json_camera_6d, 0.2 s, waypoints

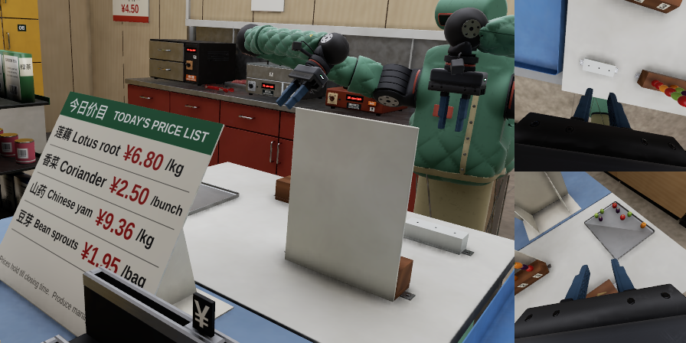R 78 -190 1363, -66 74 -12, -46 -27 85, 40. L 437 -106 1116, -5 96 28, -78 -21 59, 28. Base. Camera 476, 5 -96 -28
{"right": {"position": [0.078, -0.190, 1.363], "rotation": [-0.598, -0.615, -0.514, -0.457, -0.266, 0.849], "gripper": 0.040}, "left": {"position": [0.437, -0.106, 1.116], "rotation": [-0.625, 0.186, -0.758, -0.779, -0.214, 0.590], "gripper": 0.028}, "base": [0.000, 0.000, 0.000]}

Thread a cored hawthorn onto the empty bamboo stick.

{"right": {"position": [0.027, -0.176, 1.365], "rotation": [-0.630, -0.648, -0.428, -0.326, -0.279, 0.903], "gripper": 0.040}, "left": {"position": [0.437, -0.106, 1.115], "rotation": [-0.625, 0.186, -0.758, -0.779, -0.214, 0.589], "gripper": 0.028}, "base": [0.000, 0.000, 0.000]}
